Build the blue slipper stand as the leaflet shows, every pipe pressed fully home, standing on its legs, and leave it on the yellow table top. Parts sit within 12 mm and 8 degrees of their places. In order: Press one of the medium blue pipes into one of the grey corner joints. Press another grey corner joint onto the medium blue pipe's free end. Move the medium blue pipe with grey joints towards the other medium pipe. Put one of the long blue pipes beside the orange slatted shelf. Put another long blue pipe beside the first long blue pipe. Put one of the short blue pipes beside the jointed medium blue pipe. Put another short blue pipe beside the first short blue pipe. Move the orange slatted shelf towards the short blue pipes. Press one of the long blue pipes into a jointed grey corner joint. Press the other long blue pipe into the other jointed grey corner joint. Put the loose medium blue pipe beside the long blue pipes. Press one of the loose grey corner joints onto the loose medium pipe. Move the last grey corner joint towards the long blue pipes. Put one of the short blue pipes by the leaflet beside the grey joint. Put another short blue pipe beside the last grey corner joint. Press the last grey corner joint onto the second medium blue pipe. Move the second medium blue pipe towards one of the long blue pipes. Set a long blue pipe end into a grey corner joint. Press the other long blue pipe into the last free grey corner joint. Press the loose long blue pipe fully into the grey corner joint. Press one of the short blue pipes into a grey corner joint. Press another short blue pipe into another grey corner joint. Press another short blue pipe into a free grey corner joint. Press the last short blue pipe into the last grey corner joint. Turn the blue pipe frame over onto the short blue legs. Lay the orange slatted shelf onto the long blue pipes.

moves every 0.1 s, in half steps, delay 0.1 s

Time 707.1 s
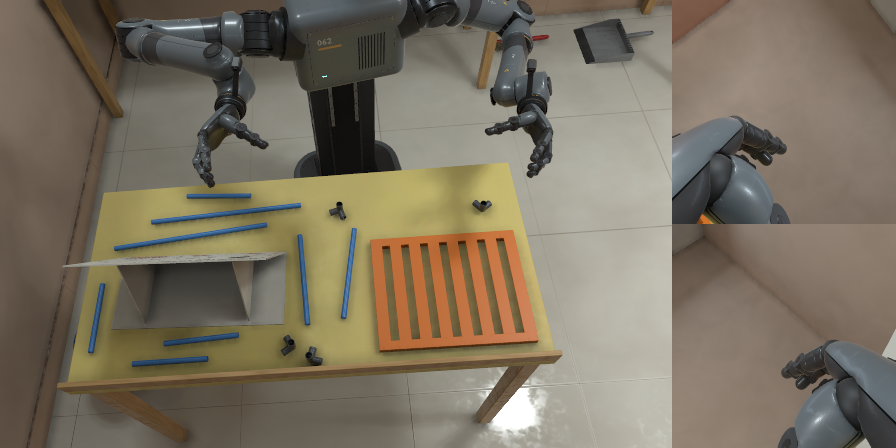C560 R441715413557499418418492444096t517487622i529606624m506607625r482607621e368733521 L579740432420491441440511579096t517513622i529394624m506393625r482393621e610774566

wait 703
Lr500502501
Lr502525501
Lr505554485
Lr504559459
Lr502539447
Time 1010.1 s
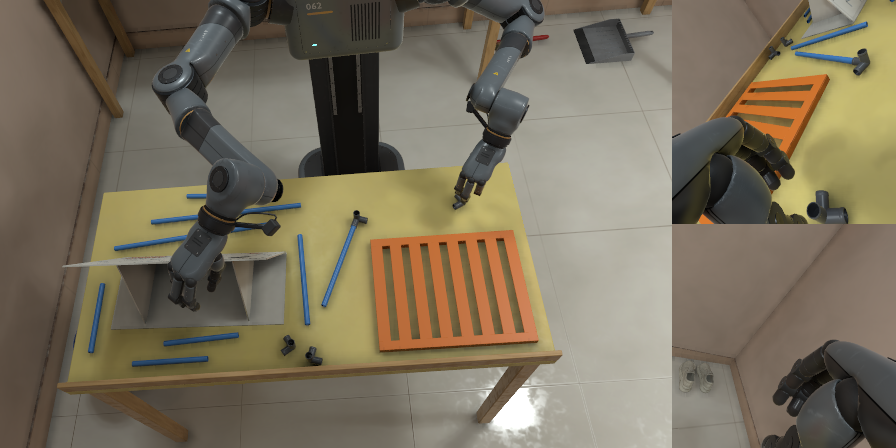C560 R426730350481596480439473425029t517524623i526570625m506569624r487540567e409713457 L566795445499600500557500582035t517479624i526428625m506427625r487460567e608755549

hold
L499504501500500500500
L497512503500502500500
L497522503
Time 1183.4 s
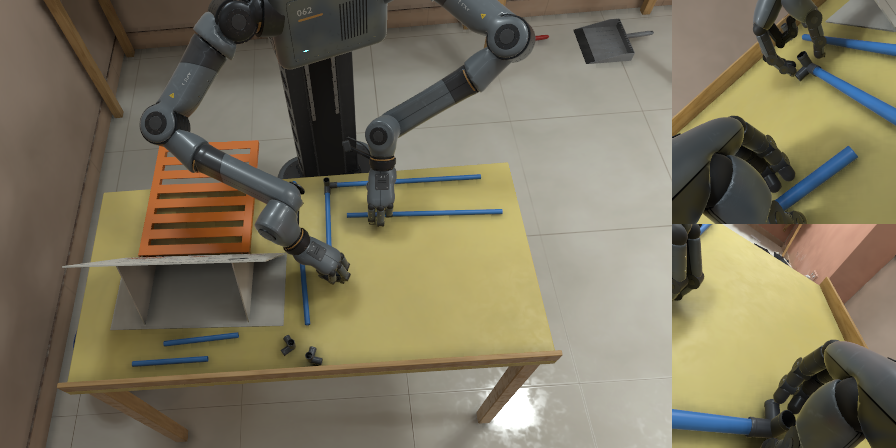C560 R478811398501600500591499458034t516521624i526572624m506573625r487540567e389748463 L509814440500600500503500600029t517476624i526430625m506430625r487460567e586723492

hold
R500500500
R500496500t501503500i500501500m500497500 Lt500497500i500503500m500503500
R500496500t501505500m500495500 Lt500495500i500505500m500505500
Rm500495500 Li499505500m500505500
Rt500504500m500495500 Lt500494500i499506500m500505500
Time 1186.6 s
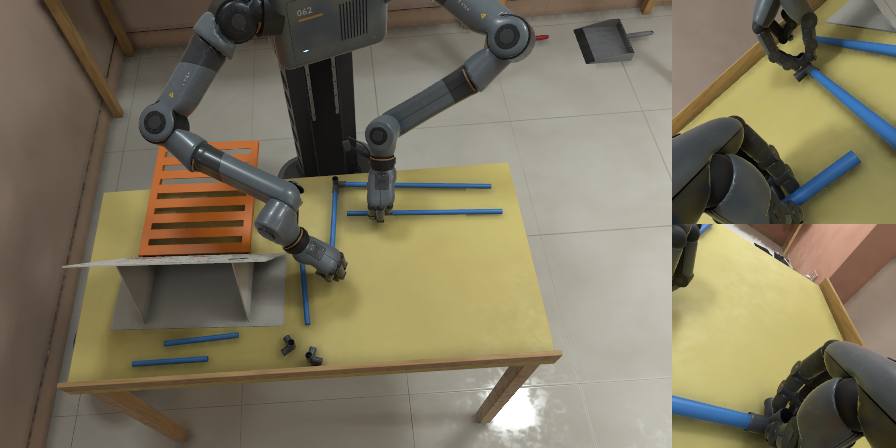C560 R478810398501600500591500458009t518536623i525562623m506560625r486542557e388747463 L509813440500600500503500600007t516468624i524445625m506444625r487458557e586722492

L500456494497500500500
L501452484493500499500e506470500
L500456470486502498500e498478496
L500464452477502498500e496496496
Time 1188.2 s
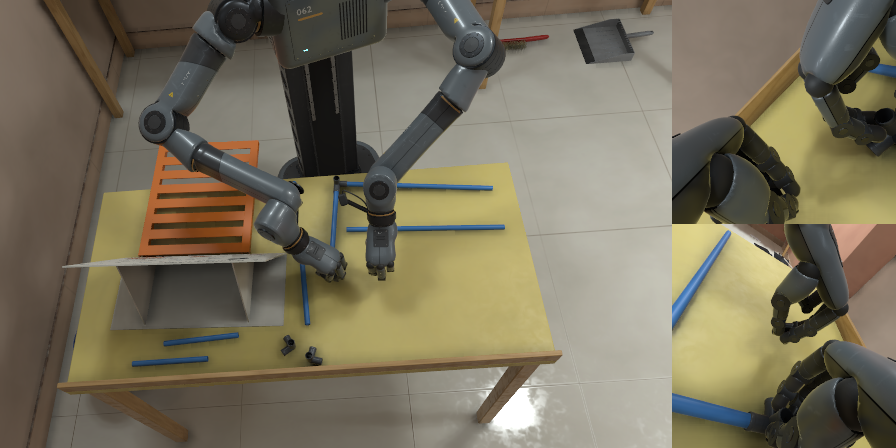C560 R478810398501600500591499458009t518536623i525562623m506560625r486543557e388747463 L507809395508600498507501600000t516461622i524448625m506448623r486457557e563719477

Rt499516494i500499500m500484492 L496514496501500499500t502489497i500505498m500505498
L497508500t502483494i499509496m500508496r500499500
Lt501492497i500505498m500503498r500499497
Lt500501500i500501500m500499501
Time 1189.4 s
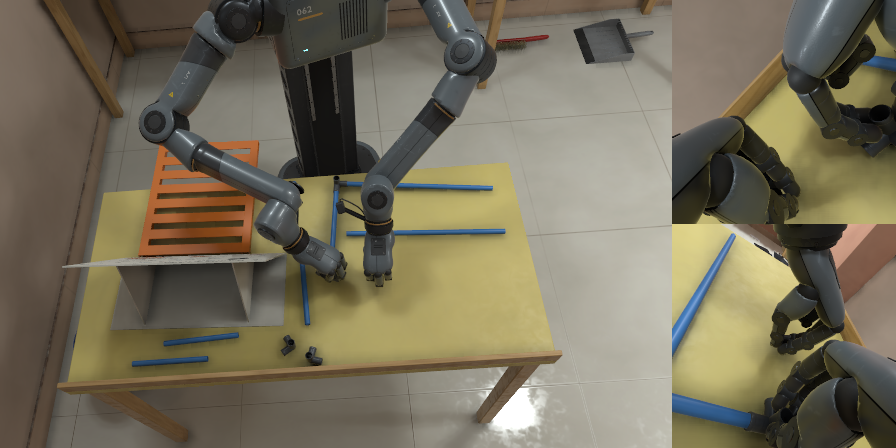C560 R478810398501600500591500458009t518536623i525563623m506560625r486543557e388747463 L507812395508600500507500600000t516458622i524448625m506450623r487459560e561720476

Lt501501500i500501499m500499500
Rt498515495 L500496500t500503500i500499500m500497500
L500488500t500509501i501491501m500490501r500501504
L500476500t500515501i501487501m500484501r500502507
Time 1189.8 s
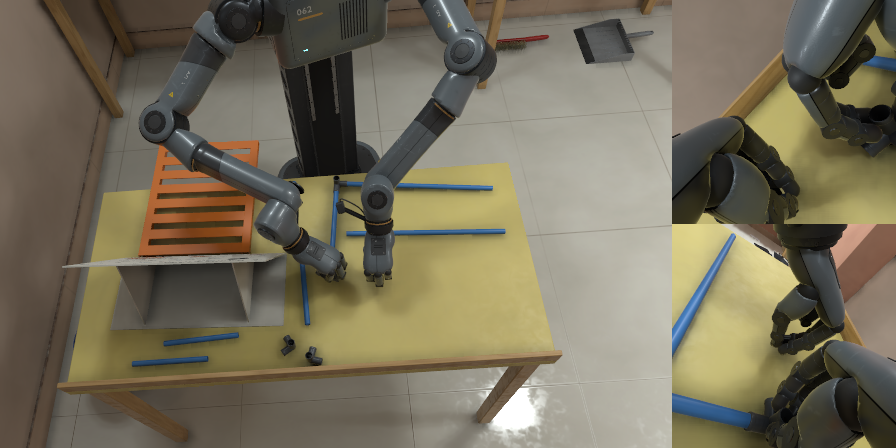C560 R478810398501600500591500458009t517536623i525562623m506559625r486543557e388747463 L507811395508600499507500600000t516460622i524447624m506448623r487458558e562720476

L501462501t500515501i502484500m500484501r500502507
L500454508496500502500t500509501r500501505e522464506
L501452520490500502500
L504462538485500502500m500499500
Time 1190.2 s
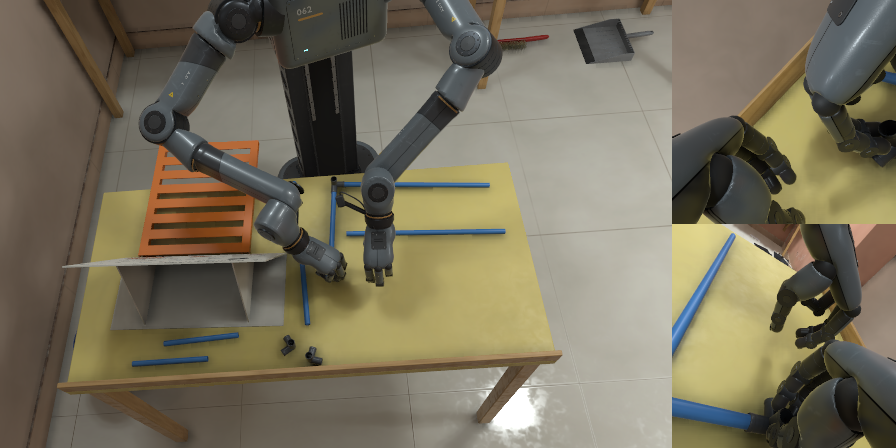C560 R478810397501600500591499458009t517535623i525562623m506559625r486543557e389747463 L507803396507600497507502600028t516475624i526431625m506431624r487460566e566714478

L503470554478500504500
L504482565478500507500
L504492571483500507500e551512532
L504502571496498504500e537502525
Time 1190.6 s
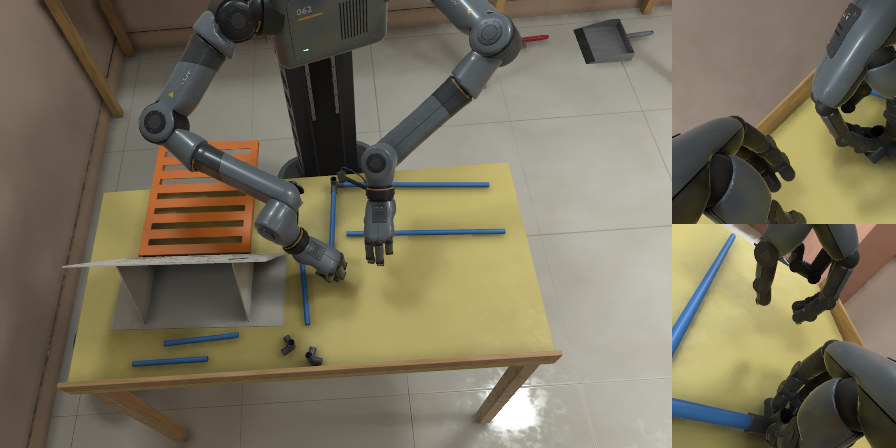C560 R478810398501600500591499458009t517535623i525562623m506559625r486543557e388747463 L507796407504598482506518598029t516476624i526430625m506430624r487460567e578715484

R500502500 L504512568512498505500e524492516
Re501494496 L502518561523498504500
L503518554526498504500
L501514541523498502500
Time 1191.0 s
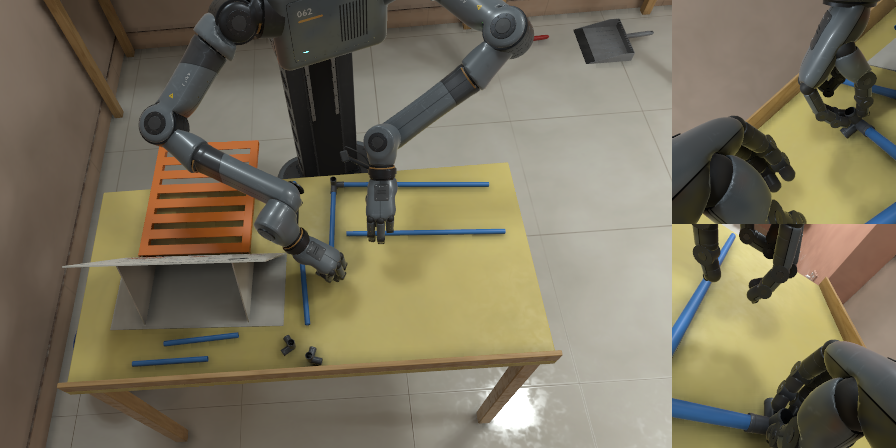C560 R478810397500600500591500458009t517535623i525562623m506559625r486543557e388747463 L508799422501600490504510599029t516476624i526430625m506430624r487460567e582713487

Rt500516494m500483491 L503512527516498501500
L501506514508500500500
hold
hold
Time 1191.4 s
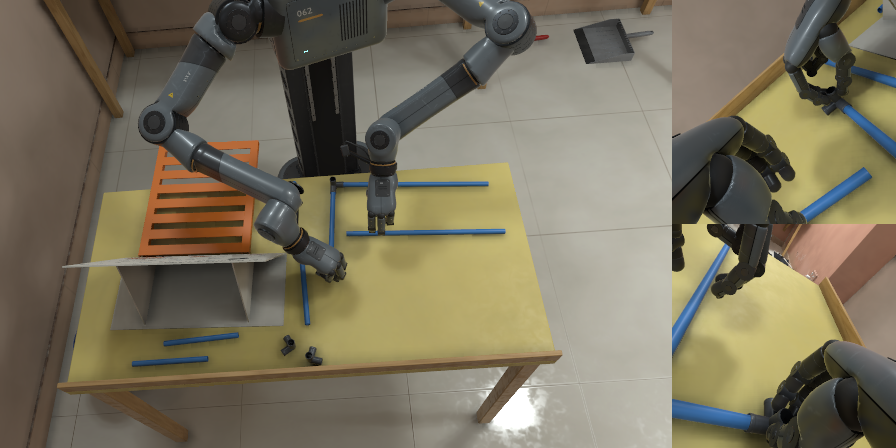C560 R478810397501600500591499458009t517535623i525562623m506559625r486543557e388747463 L508801427500600500503500600029t516476624i526430625m506430624r487460567e583712488

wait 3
L499500499
L497500497
hold
hold
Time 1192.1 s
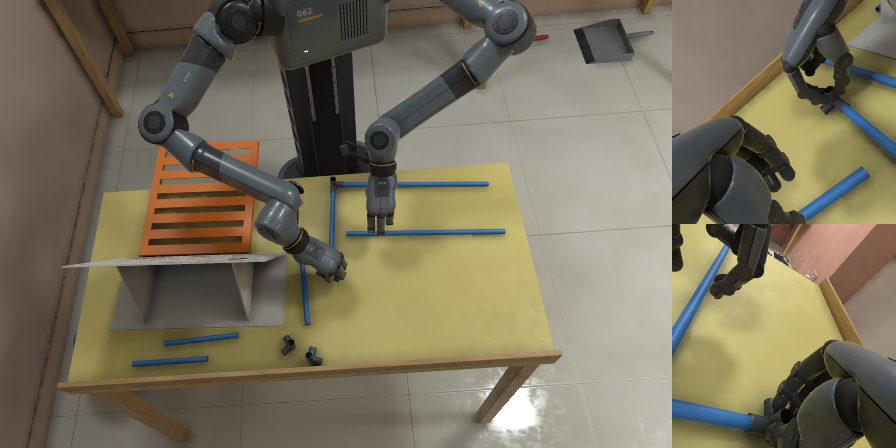C560 R478810397501600500591499458009t517535623i525562623m506559625r486543557e388747463 L508801427500600500503500600029t516476624i526430625m506430624r487460567e582712487

hold
L501506499
L501516499
L501526496
L501534496
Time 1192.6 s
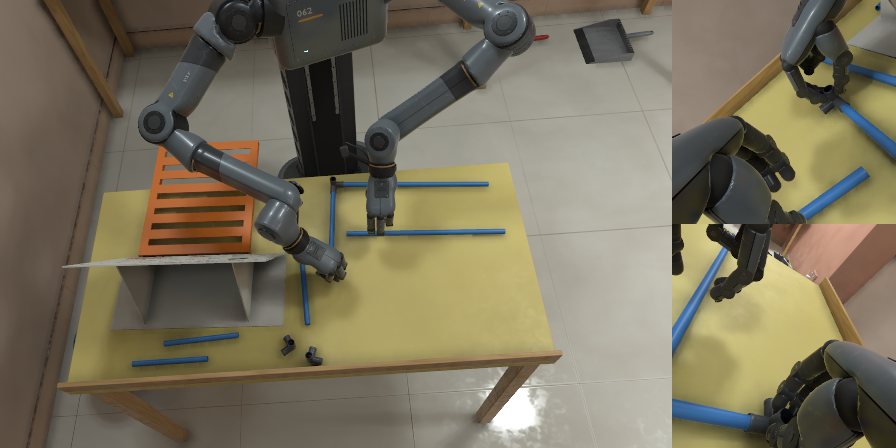C560 R478810397501600500591499458009t517535623i525562623m506559625r486543557e388747463 L508803427500600500503500600029t516476624i526430625m506430624r487460567e582714487

L501538499500502500500
L501536499
L501532499
L499526499
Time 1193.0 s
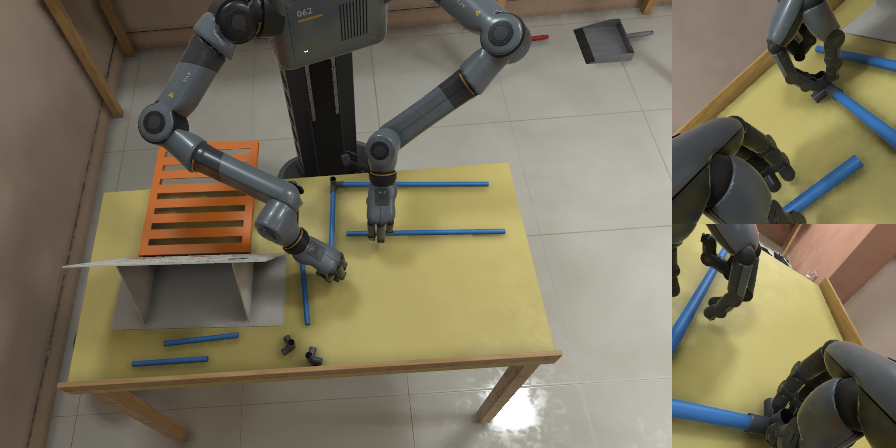C560 R478810397501600500591499458009t517535623i525562623m506559625r486543557e388747463 L508811426500600500504500600029t516476624i526430625m506430624r487460567e581720487

L500518500e494510497
L500510500e499500499
hold
hold
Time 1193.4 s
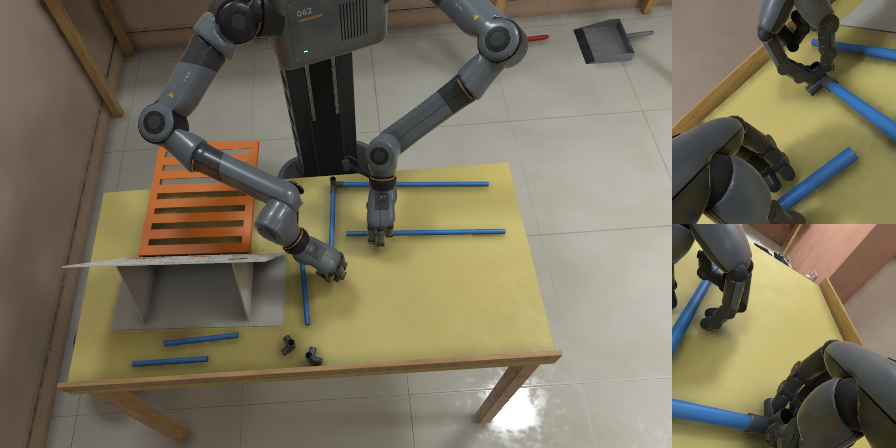C560 R478810398501600500591499458009t517535623i525562623m506559625r486543557e388747463 L508814426500600500504500600029t516476624i526430625m506430624r487460567e580721486

hold
Lt501494500i500505500m500505500
hold
Lt501493500i500505500m500505500
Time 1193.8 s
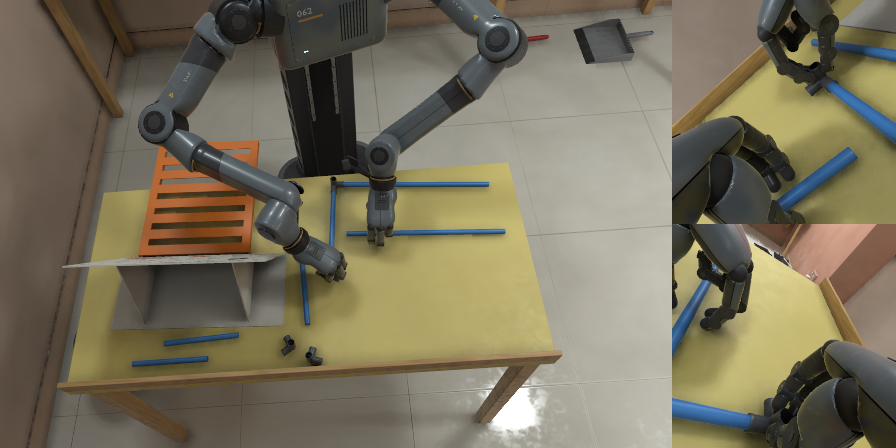C560 R478810398501600500591499458009t517535623i525562623m506559625r486543557e388747463 L508814426500600500504500600026t516475624i525432625m506433625r487460567e580721486

Lt501493499i500505500m500505500
Lt501492499i500505500m500505500
Li500505500m500505500
Lt500494500i500505500m500505500
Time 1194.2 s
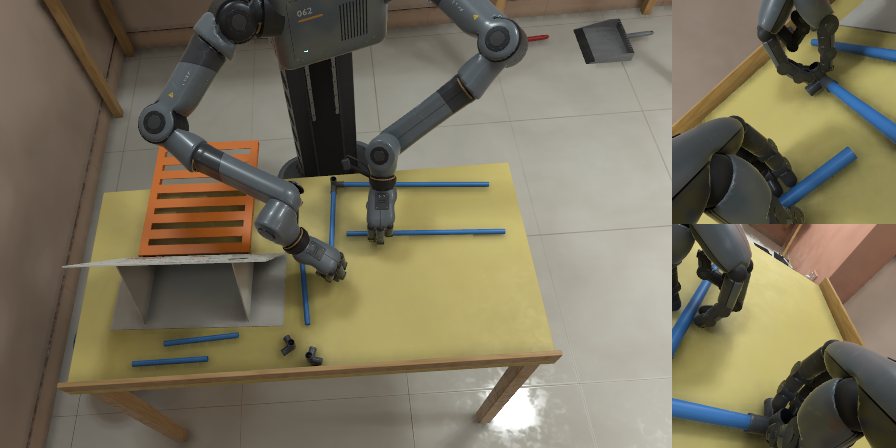C560 R478810398501600500591499458009t517535623i525562623m506559625r486543557e388747463 L508814426500600500504500600014t517470624i525439625m506439625r487460567e580721486

Lt500495500i500505500m500505500
Rt501516494m500482490 Lt500499500i499505500m500501500
Lt501493498i500502499m500502499
Lt502486495i500505497m500505497r500500498
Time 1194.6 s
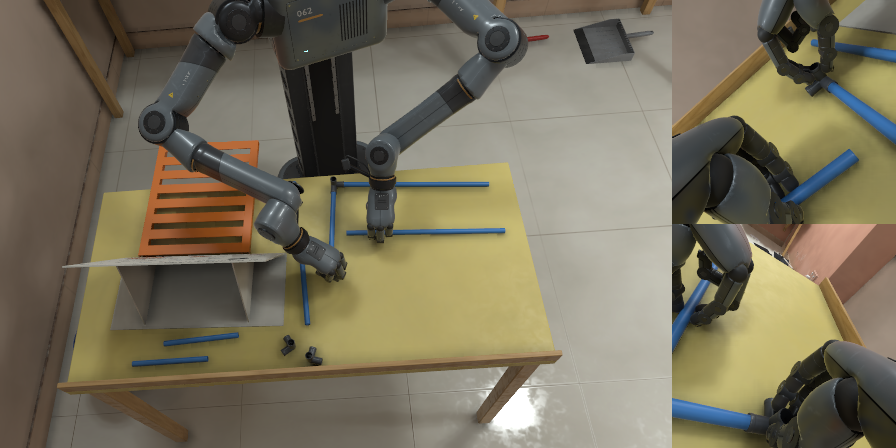C560 R478810398501600500591499458009t517535623i525562623m506559625r486543557e388747463 L508813426500600500504500600010t517469625i524443625m506442625r487460567e580721486

Lt502478492i499507496m500508496r500500497
Li499509497m500508496
Lm500509496r500500497
Lr500500497
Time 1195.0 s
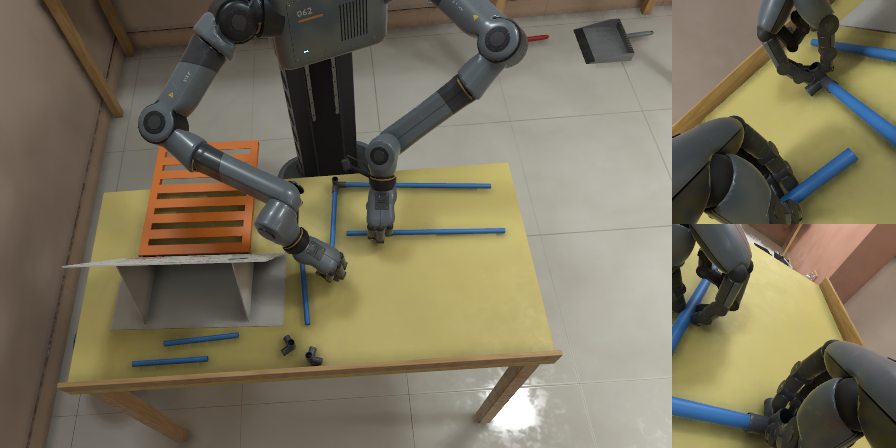C560 R478810398501600500591500458009t518535623i525562623m506559625r486543557e388747463 L508814426500600500504500600007t516466623i524442624m506443624r487460564e580721486

Lr500500497
Lr500500497
L503502500
L504498498r500499497
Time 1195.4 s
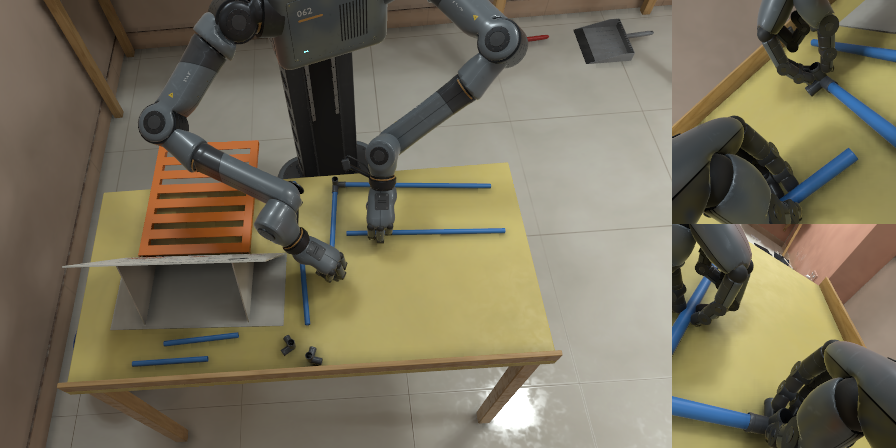C560 R478810398501600500591500458009t518535623i525562623m506559625r486543557e388747463 L508814426500600500504500600007t516466623i524443625m506443624r487460560e580721486

L504492493
L503484481
L502484467500500497500i499509496r500499499
L500490449498502496500
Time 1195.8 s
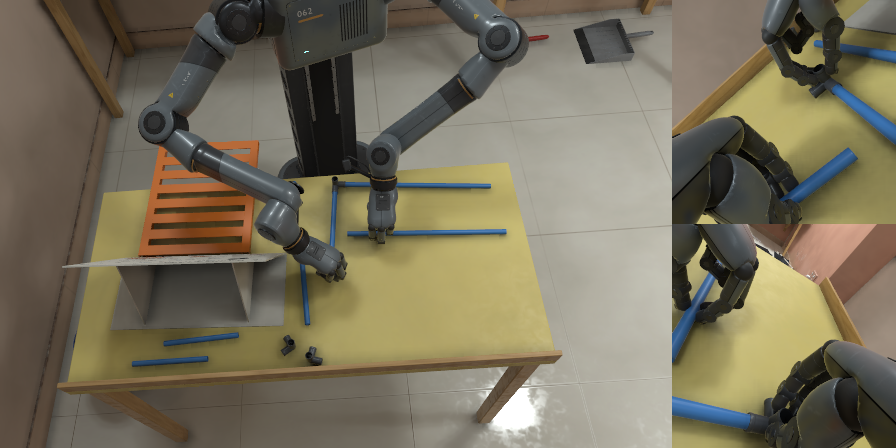C560 R478810398500600500591500458009t518535623i525562623m506559625r486543557e388747463 L509812423500600500504500600007t516466623i524442625m506443624r487459558e579719486

L496494438498502496500e467490476
Rt499516495i500500501 L496496435500502494500r500499499
L498496434
L498496434498502496500
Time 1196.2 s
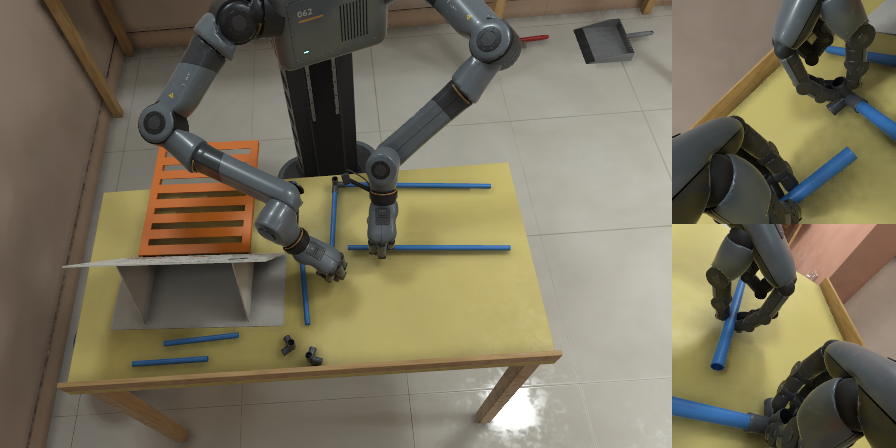C560 R478810398501600500591500458009t518535623i525562624m506559625r486543557e388747463 L509811410504600500506500600007t516466623i524443624m506443624r486458557e572718481

Rt499516495i500495498 L498496439498502496500
Ri499488496m500495499 L495498445500502494500
L493502456e462502485
L491506474
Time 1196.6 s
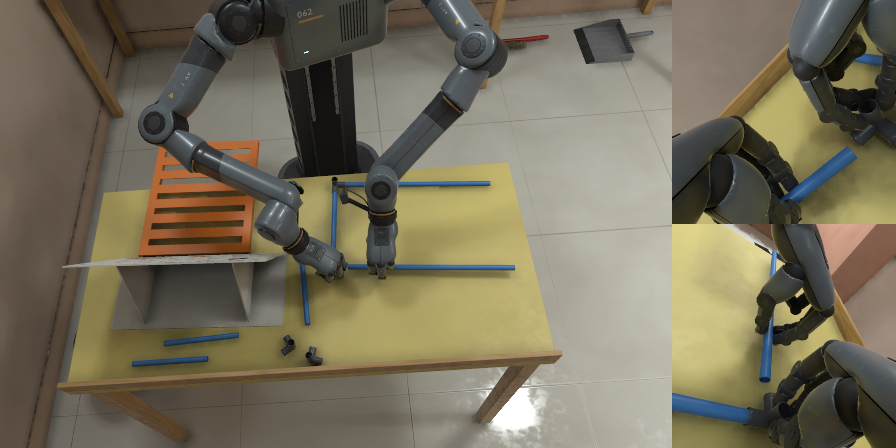C560 R478810398500600500591500458001t516539623i525565624m506547620r486543557e388747463 L508810397507600500507499600007t516466623i524443624m506443624r486457556e563719477

Rt502515495i499488496m500497499 L494508489
L494508497
hold
L497500500499500499500
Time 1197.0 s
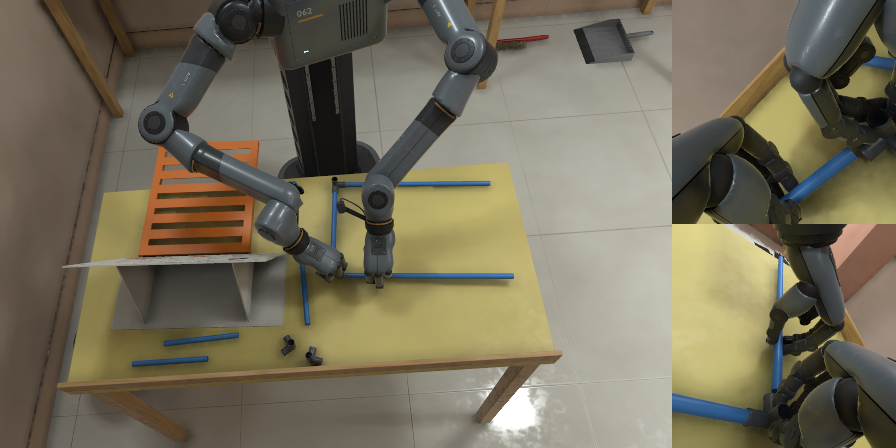C560 R478810398500600500591500458000t515539623i525565624m506546620r486543557e388747463 L506812395507600500507500600007t516466623i524443624m506443624r486457556e561720476

Rt503516494i499487496m500498499
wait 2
Rm500499500
Rt503512496i499490497 L501500501
Rt501504499i500497499 L506500500
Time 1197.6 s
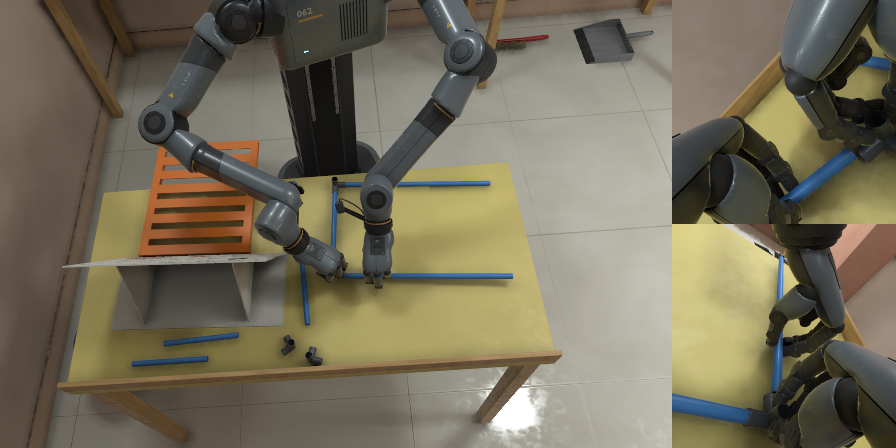C560 R478810397500600500591500458000t516539623i525565624m506547621r486543557e388747463 L506812395508600499507500600007t516466623i524443624m506443624r486457556e561720476

Rt500499500i500501500m500500499 L510500501
R500500500t500499500i500501500m500501500 L511500499
Rt500498500i500502500m500502500 L508500500
Rt500498500i500502500m500503500 L506500500
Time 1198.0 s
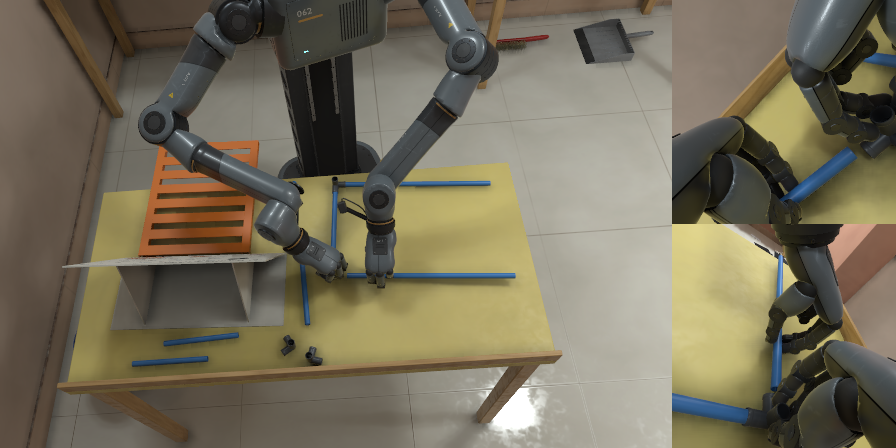C560 R478810397500600500591500458004t516537623i525567624m506547620r486543557e388747463 L508812395508600499507500600007t516466623i524443624m506443624r486457556e562720477

Rt500493500i501506500m500509501r500499501
Rt500488500i501511500m500515502r500499505
Rt501489500i501509500m500519503
Ri500504500m500514503r500499505
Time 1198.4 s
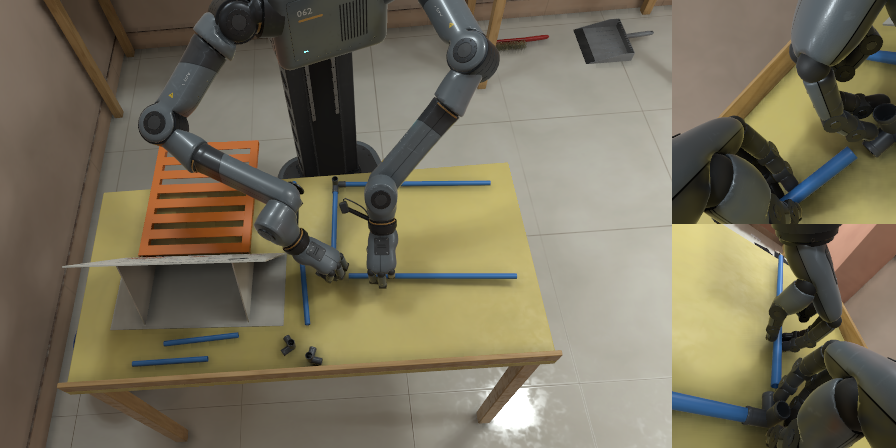C560 R478810397500600500591500458023t516528623i526576624m506559622r487542560e388747463 L509812395508600499507500600007t516466623i524443624m506443624r486457556e563720477

Ri500499500m500508502r500499505 Lt504481493i499509497
Rt500498500i500497500r500499504
Ri500496500r500499503
R501498501i500495500m500501500
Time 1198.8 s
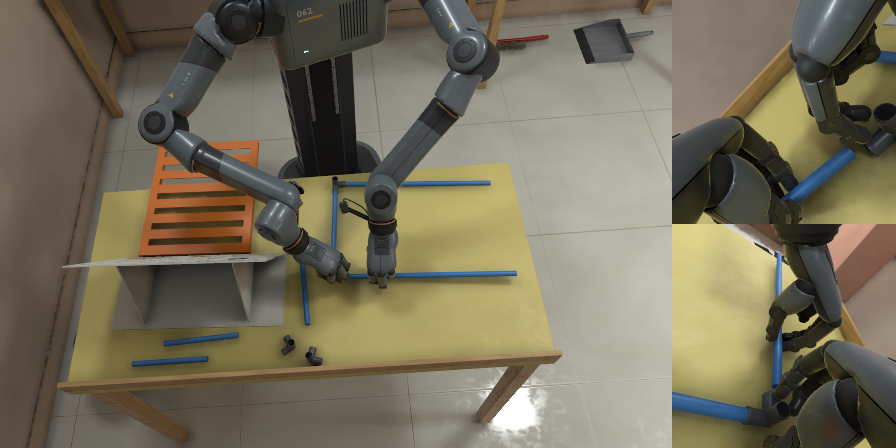C560 R478810397500600500591500458033t517523623i526576624m506570624r487541565e388747463 L509812395508600499507500600007t517466623i524442624m506443624r486457556e563720477

R501496501i500495500
Rr500500501
hold
hold
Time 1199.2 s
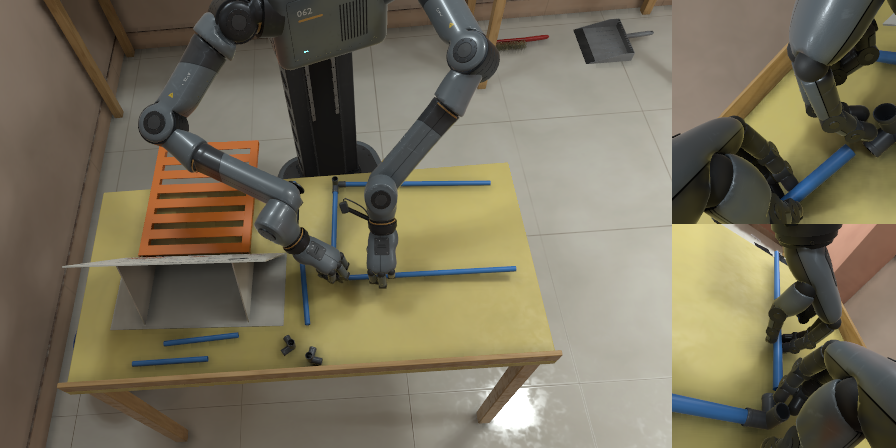C560 R478810398500600500591500458031t517523623i526570624m506571624r487540567e388746463 L509812395508600499507500600007t517466623i524442624m506443624r486457556e563720477

R504500501
R509502502t501505500i500498500m500498500r500500499 Lt502481493
R510502504t500501500i500499500r500499500
R509500502t500503500i500499500r500500499
Rt501510498i500495499m500495499r500500498
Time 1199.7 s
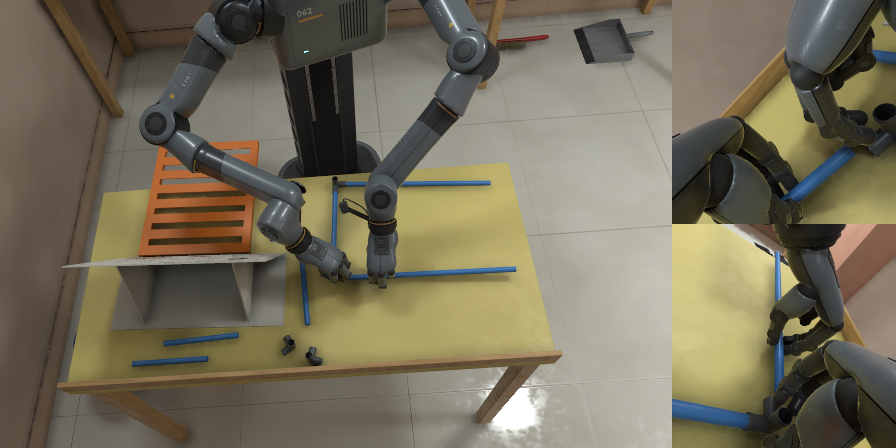C560 R480810398500600500591500458027t517525623i526569624m506569624r487540567e389747462 L509812395508600499507500600007t517466623i524442624m506443624r486457556e563720477

Rt500501500i500500501m500499500r500501500
R500500500t500505499i500497500m500497499r500500499
Rt499497501i500500501m500499501r500500501
Rt500501501i499495500m500496501
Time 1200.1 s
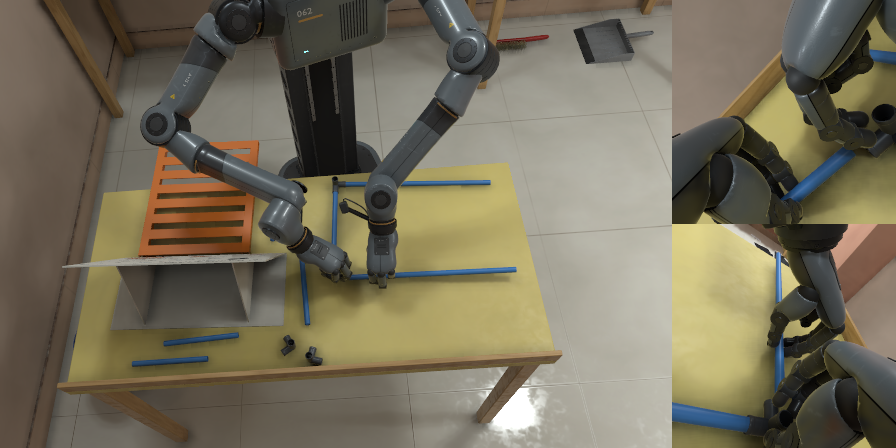C560 R480810398500600500591500458020t517530623i525566625m506566624r487540565e389747462 L509812395508600499507500600007t517466623i524442624m506443624r486457556e563720477

Rt500501501i500495500r500500501
Rt500504500i499494500m500495500
Rt500505500i499494500m500494500
Rt500505500i499494500m500494500
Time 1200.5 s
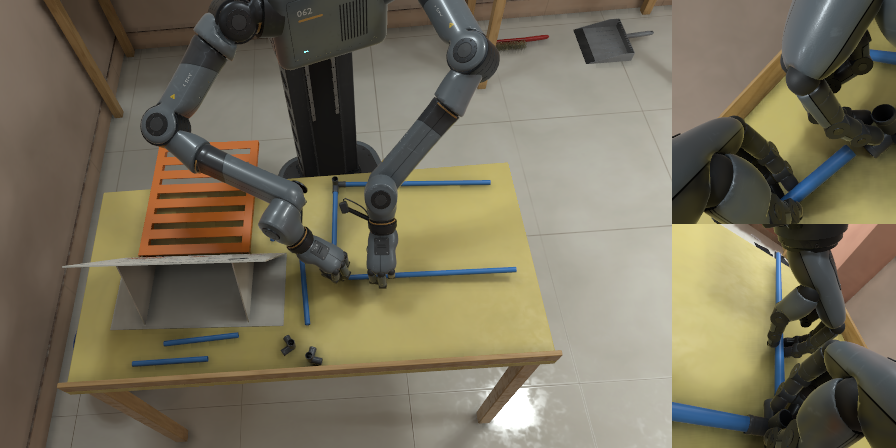C560 R480810398500600500591500458012t517532624i525561625m506560625r487540566e389747462 L509812395508600499507500600007t517466623i524442624m506443624r486457556e563720477

Rt500499500i500498500m500494500 Lt501481493
Rt500505498i500496498m500498498
Rt501514495i499493497m500495496r500500498
Rt502520494i499492497m500494496r500500497
